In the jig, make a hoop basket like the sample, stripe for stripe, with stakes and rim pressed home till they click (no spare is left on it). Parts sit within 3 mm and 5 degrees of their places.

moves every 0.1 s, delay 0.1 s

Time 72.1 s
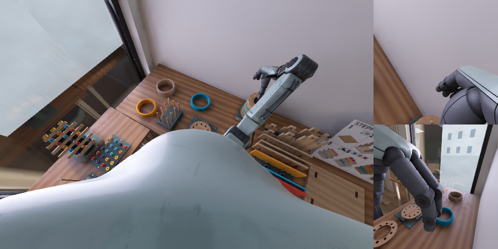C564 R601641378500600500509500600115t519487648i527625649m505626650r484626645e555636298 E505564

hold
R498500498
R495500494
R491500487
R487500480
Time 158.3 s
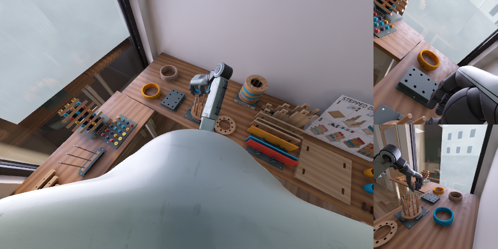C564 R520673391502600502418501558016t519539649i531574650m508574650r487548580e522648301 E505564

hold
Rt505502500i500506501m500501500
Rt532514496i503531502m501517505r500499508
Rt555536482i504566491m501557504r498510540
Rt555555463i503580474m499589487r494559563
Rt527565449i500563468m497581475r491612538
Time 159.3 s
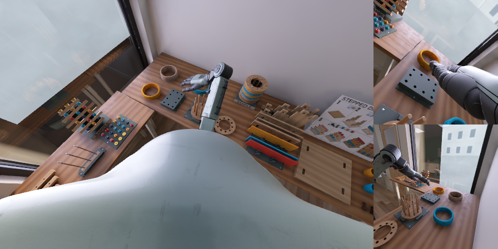C564 R520673391502600502418501558034t573622590i534670618m506680626r478670620e522648301 E505564

Rt494475515i488434535m499420523r502447526
Rt479459514i491405527m501383487r507394507
Rt460450502i496420510m503403452r508392461
Rt453451495i501453498m502451443r506431441
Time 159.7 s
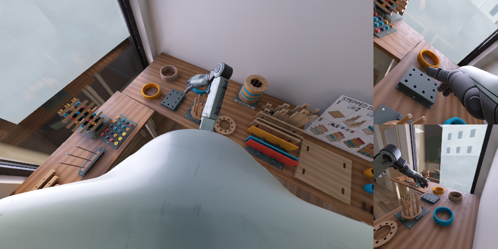C564 R520673391502600502418501558000t575604602i522593654m506578636r482590640e522648301 E505564

Rt454450495i501483497m501488468
Rt462454491i499492498r501497486
Rt465455488i499493498m500499497r501500493
R503500500501500501500t465454489i499494498r500501495
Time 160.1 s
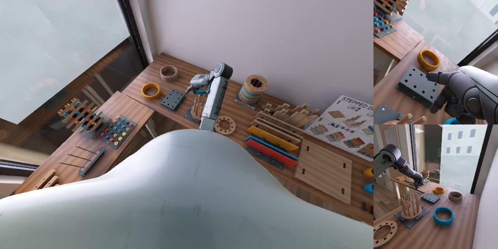C564 R520673391502600502418501558000t567601610i521570652m507552591r486548585e522648301 E505564

R509500500502501502500t466454488i498494498
R514501501502502504500t466454489
R518501502503502505500t465451488i497495499
R519501502503502505500t467453489i496495499
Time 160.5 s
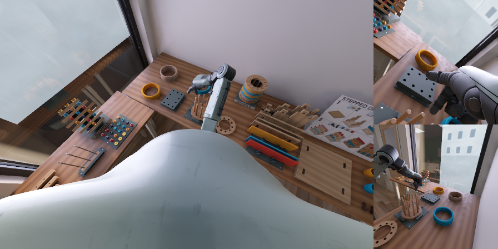C564 R524674392498600505419496559000t568602609i521568651m507552590r486549580e525648300 E505564

R519502501503502505500t468453489i496495498
R519502501503502505500t466451487i495496498
R519502501503502505500t467451487
R520501502503502505500t469452488i494498498
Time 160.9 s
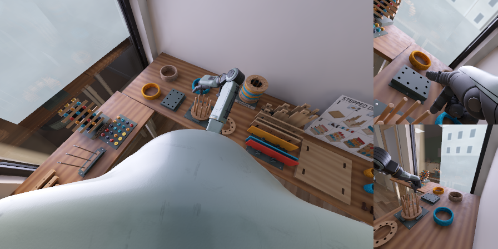C564 R532674393490599509422486561000t569602608i521570652m507552590r486549580e530647299 E505564

R520501502503502505500t469453489
R518502501503502504500t467451487
R515502500503502504500t469453489i494497498
R511501500t469453489
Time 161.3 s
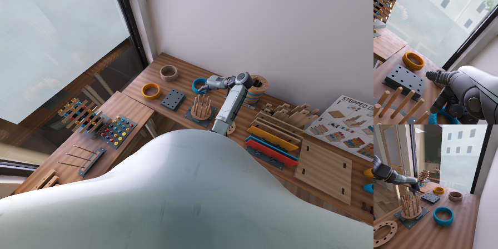C564 R540675393483598514425478562000t569602608i521571652m507552590r486549580e534646298 E505564

R505500501501500501500t467451488
Rt469453489
Rt469453489
Rt467451487
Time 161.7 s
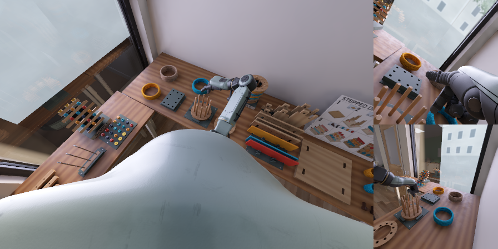C564 R542675394481597516426476562000t569602608i521571652m507552590r486549580e535646298 E505564

Rt467451488
Rt469453489
Rt469453488
Rt469453489
Rt469453488
Rt468451488
Rt469453489
Rt469453488
Rt467451488
Rt468451487
Rt469453488
Rt469453489
Rt467451487
Rt469453489
Rt469453489
Rt468451488
Rt469453489
Rt469454489
Rt467451487
Rt468452488
Rt469453489
Rt469453488
Rt469453489
Rt469453488
Rt468452488
R500501500t469453489i494496498
R499507500t469453488
R499514500t467452488
R499514500t468451487
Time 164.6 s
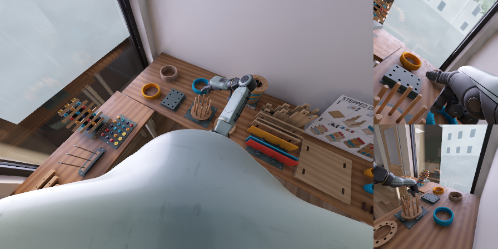C564 R542677394481597516426476562000t569602608i521571652m507552590r486549580e535646298 E505564

R500511500t469453488
R500510500t469454489
R500510499t467451487
R500509499t469453489
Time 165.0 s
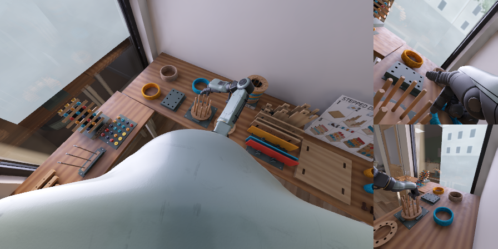C564 R542683394481597516426476562000t569602608i521571652m507552590r486549580e535647297 E505564

R500508500t468454489i495496498
R500505500t465452488i497496498
Rt465454490
Rt465455490i498495498
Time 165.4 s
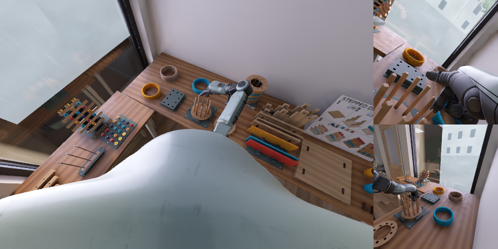C564 R542685394481597516426476562000t569602608i521571652m507552590r486549580e534647297 E505564

Rt462452489i499495498
R500498500t462453489
R500489500t463455490
R497480502t464455489i500495499
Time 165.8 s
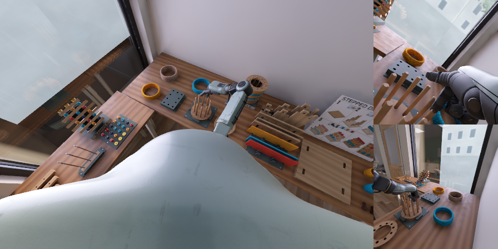C564 R542684394481597516426476562000t568601609i521570652m507552590r486549580e535647297 E505564

R486484508t461453488
R475494514i500495499
R481503511i501493498
R493508504t490484497i499503501
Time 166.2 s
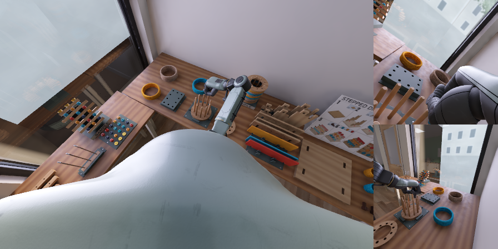C564 R535679398481597516426476562000t541571600i524551647m507552590r486549580e532646299 E505564

R500510500i499508503
R502510499t489486499
R501509499t490486498i497512504
R500508500t489486499i498511504
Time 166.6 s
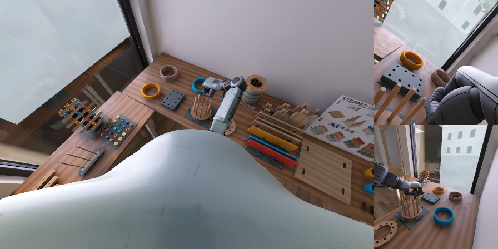C564 R535684398481597516426476562000t541570600i525547645m507552590r486549580e531647299 E505564

R499505500t489487498
Rt489486499i498510504
Rt489487498
Rt489486499i498510505
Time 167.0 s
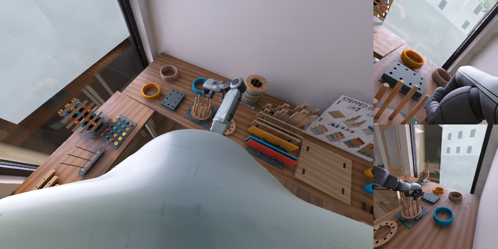C564 R535685398481597516426476562000t541570600i526542642m507552590r486549580e531647298 E505564

Rt489487498i498510505
R500494500t489486499i498510505
R500483500t489487498i498512505
R492481499t489486499
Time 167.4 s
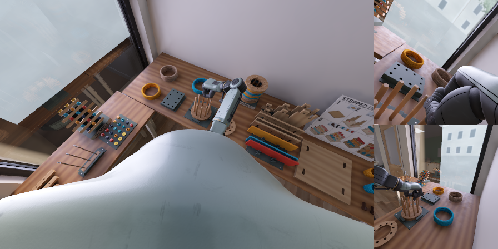C564 R535683398481597516426476562000t541569600i526543643m507552590r486549580e532647299 E505564

R476489498t489487498i498513505
R473500498t489486499i498512505
R485506499t490486499i498512504
R496509500t490485500i497511503
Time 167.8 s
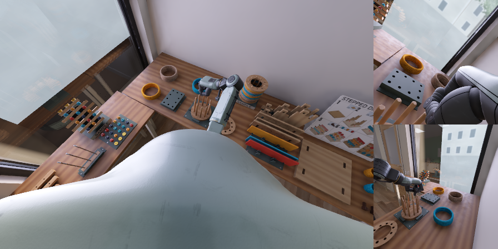C564 R527680397482597516426476562000t541569600i526542642m507552590r486549580e528649297 E505564

R501510500i497512503
R501510500500500500500t490484501i496515505
R500509500i496517506
R499506500t491484503i495519507
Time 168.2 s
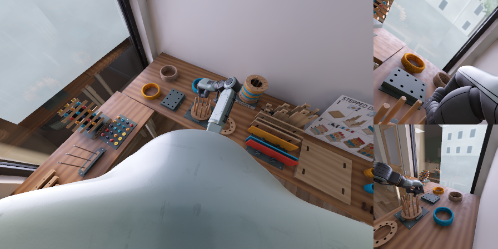C564 R526684397482597515426476562000t541569600i528537636m507552590r486549580e527649296 E505564

Rt491486501i495519507
Rt492485503i495519507
Rt496492499i497510503
Rt496496497i498505503
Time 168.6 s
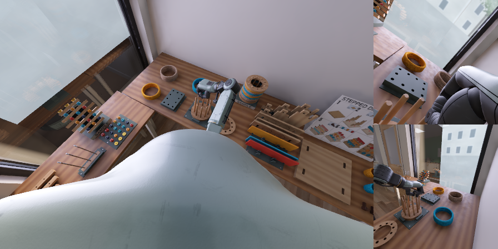C564 R526685397482597516426476562000t532553603i524556643m507552590r486549580e527649296 E505564

R500499500t496499496i498503503
R500490500t497501497i499501503
R498480499t499501498i499500501
R489483491i500497500
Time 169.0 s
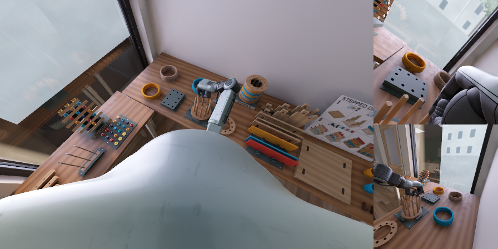C564 R526682397482597516426476563000t528551599i523560647m507552590r486549580e527649296 E505564

R479493481t500501499i499503503
R483503484i500499501
R493508494t499501499i500498500
R499511500i501495499
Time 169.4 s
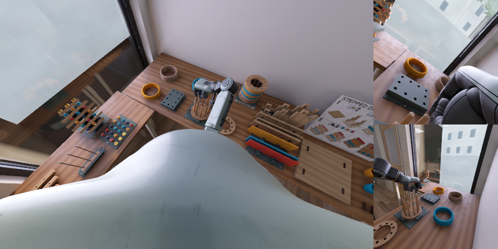C564 R520680392482597516426476563000t528552598i523560649m507552590r486549580e524653291 E505564

R501512501t499501499
R502513500i499506503
R501517500i499503502
R501518501i499502501
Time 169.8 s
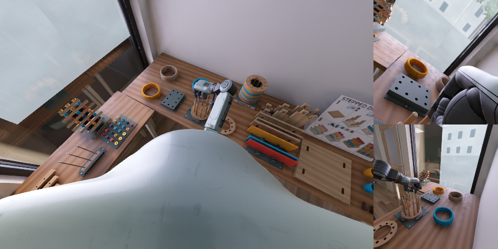C564 R520681393481597517426475562000t527553597i523558649m507552590r486549580e524653292 E505564

Ri500499500
hold
hold
hold
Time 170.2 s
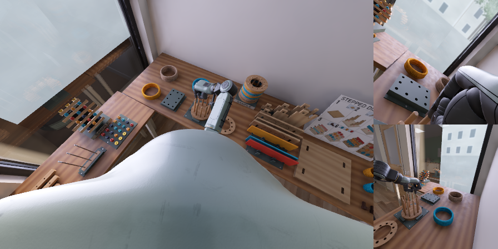C564 R520681393481597517426474562000t527553597i523557649m507552590r486549580e524653292 E505564

R501506501
R500496498
R496494486
R493495472
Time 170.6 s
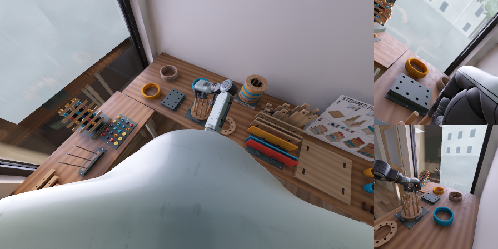C564 R520680390482597516426476562000t527553597i523558649m507552590r486549580e522654288 E505564

R495500477
R499506492
R501511501
R501512503
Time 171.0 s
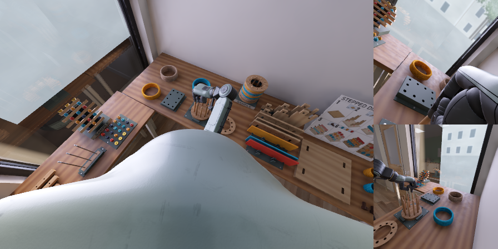C564 R518681384482597516426476562000t527553597i523557649m507552590r486549580e521656285 E505564

R501514501
R501517500
Ri500502501
hold
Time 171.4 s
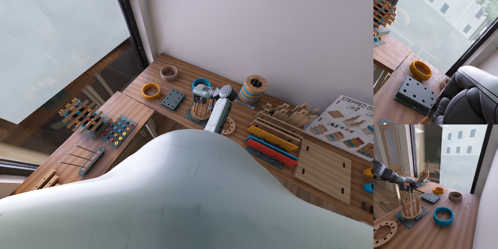C564 R518681385481597517426474562000t527553597i523557649m507552590r486549580e521657285 E505564

Ri500501500
R500517501
Ri499502501
R500508502i499501501
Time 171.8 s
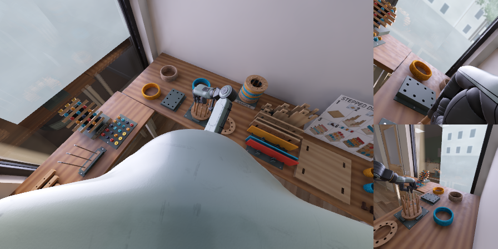C564 R518681384481597517426474562000t527552597i523557649m507552590r486549580e521657285 E505564

R500498501i499503501
R505494492i500501500
R511493477
R510499475i500499500
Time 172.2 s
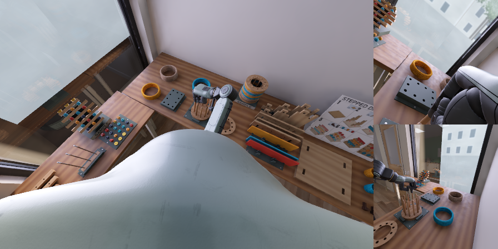C564 R520680379482597516426476563000t527553597i523558649m507552590r486549580e521657280 E505564

R504506487i500501500
R500510499i500501500
R500512503
R500514501i499503501
